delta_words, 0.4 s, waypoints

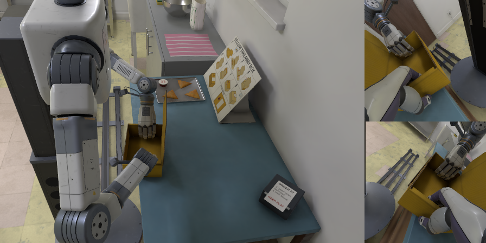R -87 942 729, 0 100 0, -6 0 100, 4, tips 16 38 123, 23 56 125, 4 56 124, -12 57 121, -27 57 109. L -102 945 955, 0 100 -1, -5 1 100, 4, tips 16 -39 121, 21 -57 124, 4 -59 123, -13 -59 121, -28 -76 109. Base. Camera 1761, 5 67 74, 100 -8 0

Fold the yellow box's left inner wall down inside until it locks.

R right 36 up 4 away 7 ccw 1 close 4t501525489i497484493m501492495r500499500l500500500 L right 29 up 6 away 5 ccw 2 close 4t503478491i499512495m500504498r500502499l501503500 B500500500
